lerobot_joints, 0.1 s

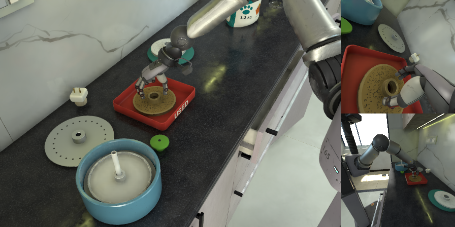R joints 161 50 -16 102 -40 -15 -15, 486 -387 871, 0 0 -100, 100 7 0, 57, tips 13 4 105, 20 73 106, 4 74 106, -9 35 50. Torso joints 690. Base. Camera 467 378 1492, -3 -73 -68, -100 7 -3
{"j1.pos": 161.2, "j2.pos": 50.3, "j3.pos": -16.1, "j4.pos": 102.2, "j5.pos": -40.1, "j6.pos": -14.7, "j7.pos": -14.9, "grip.pos": 70, "thumb_x.pos": 12.6, "thumb_y.pos": 4.1, "thumb_z.pos": 104.7, "index_x.pos": 19.8, "index_y.pos": 73.3, "index_z.pos": 105.6, "middle_x.pos": 4.4, "middle_y.pos": 73.8, "middle_z.pos": 105.6, "ring_x.pos": -8.5, "ring_y.pos": 34.8, "ring_z.pos": 50.3, "t1.pos": 690.5, "forward.pos": 0.0, "left.pos": 0.0, "turn_left.pos": 0.0}

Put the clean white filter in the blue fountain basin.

{"j1.pos": 166.5, "j2.pos": 48.5, "j3.pos": -18.8, "j4.pos": 101.3, "j5.pos": -38.4, "j6.pos": -18.6, "j7.pos": -13.8, "grip.pos": 73, "thumb_x.pos": 12.6, "thumb_y.pos": 3.5, "thumb_z.pos": 104.7, "index_x.pos": 19.8, "index_y.pos": 74.8, "index_z.pos": 105.5, "middle_x.pos": 5.2, "middle_y.pos": 74.6, "middle_z.pos": 105.6, "ring_x.pos": -8.5, "ring_y.pos": 34.0, "ring_z.pos": 53.8, "t1.pos": 690.5, "forward.pos": 0.0, "left.pos": 0.1, "turn_left.pos": 0.0}
